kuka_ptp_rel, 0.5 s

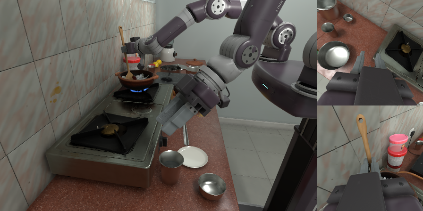R joints -14 53 23 53 75 -53 -49, 741 -191 340, 77 -60 -22, -61 -79 -1, 11. L joints 24 4 40 115 0 -25 1, 457 368 281, 64 29 -71, 42 -91 1, 34. Torso joints 871. Base. Camera 415 739 511, 14 -88 -44, -99 -17 2

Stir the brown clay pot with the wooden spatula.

R: PTP_REL {A1 2.16, A2 -7.14, A3 5.01, A4 7.77, A5 1.64, A6 -6.47, A7 4.98}
R: GRIP(0.0)
L: PTP_REL {A1 0.13, A2 -0.01, A3 0.01, A4 0.01, A5 -0.27, A6 -0.01, A7 0.17}
